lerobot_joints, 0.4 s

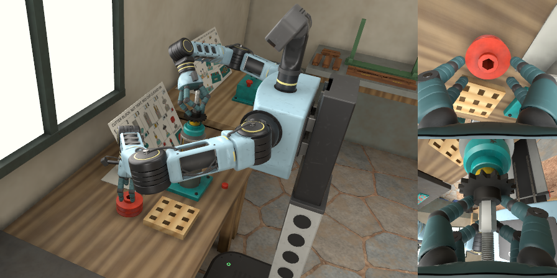R joints 87 34 -74 103 131 -90 -158, 329 -9 340, -54 42 -73, -61 -79 0, 33, tips 19 -24 130, 19 25 131, -19 5 125, -19 -5 125. L joints 80 49 -99 101 -100 75 -16, 466 207 85, 0 0 -100, 36 -93 0, 66, tips 18 41 131, 19 -41 131, -19 -41 131, -19 41 131. Torso joints 662. Base. Camera -81 1073 954, 26 -80 -53, -92 -37 11
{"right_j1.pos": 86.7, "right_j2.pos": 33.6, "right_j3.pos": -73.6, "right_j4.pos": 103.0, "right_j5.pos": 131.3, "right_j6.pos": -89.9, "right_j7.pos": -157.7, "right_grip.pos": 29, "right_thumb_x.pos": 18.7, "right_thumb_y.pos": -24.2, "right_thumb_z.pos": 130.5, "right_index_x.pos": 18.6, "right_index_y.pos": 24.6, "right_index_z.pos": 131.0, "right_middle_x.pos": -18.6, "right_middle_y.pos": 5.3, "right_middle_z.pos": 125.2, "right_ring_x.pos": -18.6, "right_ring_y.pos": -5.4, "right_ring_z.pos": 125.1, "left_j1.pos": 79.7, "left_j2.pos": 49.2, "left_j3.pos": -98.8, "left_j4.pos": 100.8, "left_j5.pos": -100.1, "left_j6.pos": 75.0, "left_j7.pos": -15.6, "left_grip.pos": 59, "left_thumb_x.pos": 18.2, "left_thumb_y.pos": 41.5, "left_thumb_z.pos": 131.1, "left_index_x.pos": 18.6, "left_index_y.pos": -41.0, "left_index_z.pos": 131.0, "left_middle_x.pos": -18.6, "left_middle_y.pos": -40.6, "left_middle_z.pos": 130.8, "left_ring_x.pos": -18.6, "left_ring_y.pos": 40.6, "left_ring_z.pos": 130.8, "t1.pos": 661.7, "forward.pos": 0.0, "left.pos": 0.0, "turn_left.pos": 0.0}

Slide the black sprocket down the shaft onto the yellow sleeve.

{"right_j1.pos": 85.4, "right_j2.pos": 34.0, "right_j3.pos": -74.0, "right_j4.pos": 103.6, "right_j5.pos": 130.0, "right_j6.pos": -89.3, "right_j7.pos": -158.3, "right_grip.pos": 16, "right_thumb_x.pos": 18.6, "right_thumb_y.pos": 0.9, "right_thumb_z.pos": 120.7, "right_index_x.pos": 18.6, "right_index_y.pos": -12.3, "right_index_z.pos": 113.0, "right_middle_x.pos": -18.6, "right_middle_y.pos": -9.2, "right_middle_z.pos": 116.9, "right_ring_x.pos": -18.6, "right_ring_y.pos": 9.4, "right_ring_z.pos": 116.2, "left_j1.pos": 79.6, "left_j2.pos": 49.2, "left_j3.pos": -98.8, "left_j4.pos": 100.8, "left_j5.pos": -100.1, "left_j6.pos": 75.0, "left_j7.pos": -15.5, "left_grip.pos": 59, "left_thumb_x.pos": 18.2, "left_thumb_y.pos": 41.5, "left_thumb_z.pos": 131.1, "left_index_x.pos": 18.6, "left_index_y.pos": -41.4, "left_index_z.pos": 130.7, "left_middle_x.pos": -18.6, "left_middle_y.pos": -40.4, "left_middle_z.pos": 130.9, "left_ring_x.pos": -18.6, "left_ring_y.pos": 40.4, "left_ring_z.pos": 130.9, "t1.pos": 661.8, "forward.pos": 0.0, "left.pos": 0.1, "turn_left.pos": 0.0}
